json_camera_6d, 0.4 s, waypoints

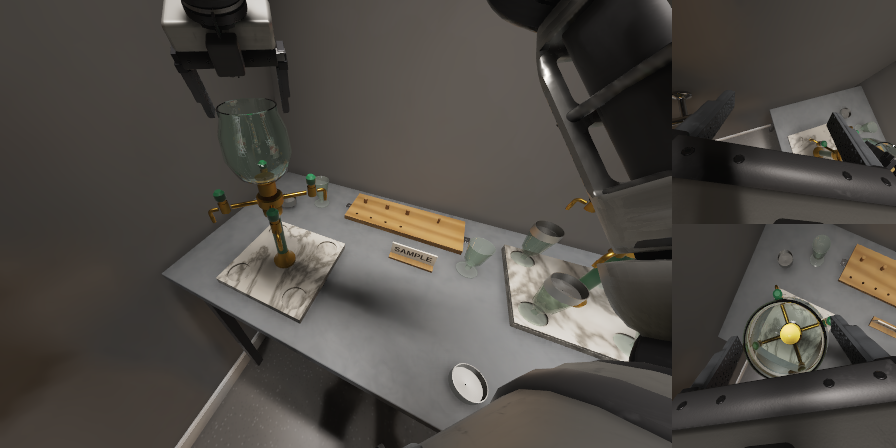R -139 -188 353, -9 36 93, 98 -15 15, 104. L -369 -191 152, -43 14 89, 80 -41 45, 110. Base. Head -20 43. Camera 509, 0 -73 -68
{"right": {"position": [-0.139, -0.188, 0.353], "rotation": [-0.190, -0.922, 0.337, 0.977, -0.146, 0.153], "gripper": 0.104}, "left": {"position": [-0.369, -0.191, 0.152], "rotation": [-0.428, -0.901, -0.067, 0.795, -0.411, 0.446], "gripper": 0.110}, "base": [0.000, 0.000, 0.000], "head": [-0.353, 0.749]}

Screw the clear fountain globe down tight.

{"right": {"position": [-0.138, -0.183, 0.352], "rotation": [-0.397, -0.651, 0.647, 0.918, -0.271, 0.290], "gripper": 0.104}, "left": {"position": [-0.369, -0.191, 0.152], "rotation": [-0.428, -0.901, -0.067, 0.795, -0.411, 0.446], "gripper": 0.110}, "base": [0.000, 0.000, 0.000], "head": [-0.353, 0.749]}
